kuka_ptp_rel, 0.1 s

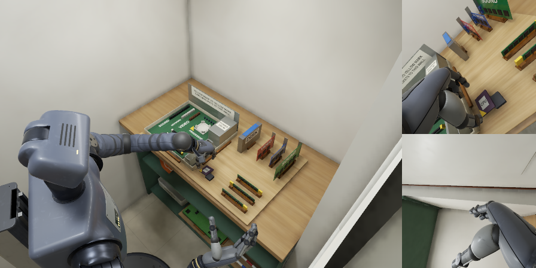R joints -20 4 1 140 114 -5 16, 422 -193 341, 44 58 68, 82 -57 -5, 96, tips 15 -12 123, 21 106 124, 4 106 125, -13 107 122, -28 104 102. L joints 29 36 -32 118 18 -96 52, 524 226 85, 1 2 -100, -97 -25 -1, 43, tips 15 -7 124, 15 -86 126, 6 -44 74, -10 -40 66, -22 -39 59. Torso joints 683. Base. Camera 210 -502 1088, 26 64 -72, 92 -39 -2

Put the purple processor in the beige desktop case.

L: PTP_REL {A1 -0.32, A2 -0.41, A3 -0.03, A4 -0.39, A5 -0.48, A6 -0.04, A7 0.93}
L: GRIP(42.7)
